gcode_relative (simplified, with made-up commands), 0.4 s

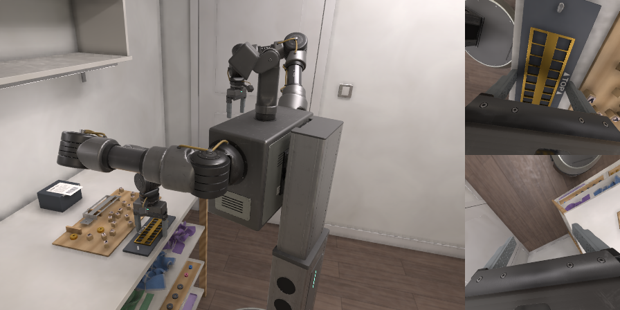R 419 -446 329, 0 0 -100, 0 100 0, 110. L 398 158 14, -1 1 -100, 95 31 -1, 94. Base. Camera -340 833 742, 47 -79 -39, -85 -53 4

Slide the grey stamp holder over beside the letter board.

T2 G91 G1 X8.3 Y-26.9 Z-1.1 A0.0 B0.0 C0.0 S83.0
